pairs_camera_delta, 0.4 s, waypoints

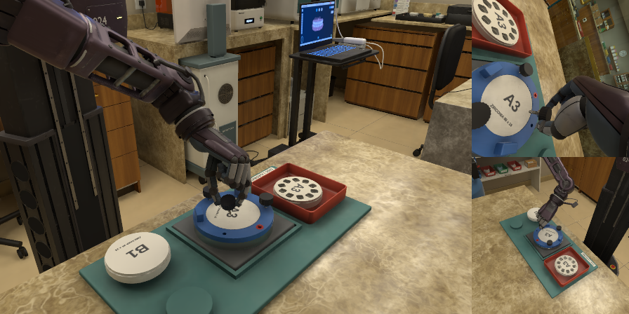R -12 68 600, -2 100 7, 98 4 -21, 11, tips 13 23 104, 13 55 105, 5 38 53, -8 35 48, -18 34 44. Base. Camera 427, 0 -89 -45

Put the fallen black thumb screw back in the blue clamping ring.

position x=-4 y=+8 z=-11 rotation rx=-12.1 ry=-9.5 rz=-2.5 grip=-11 thumb thumb_x=+1 thumb_y=+9 thumb_z=-2 index index_x=+1 index_y=-8 index_z=-2 middle middle_x=+0 middle_y=+0 middle_z=+0 ring ring_x=+0 ring_y=+0 ring_z=+0 little little_x=+0 little_y=+0 little_z=+0 | base forward=+0 left=+0 turn_left=+0.0
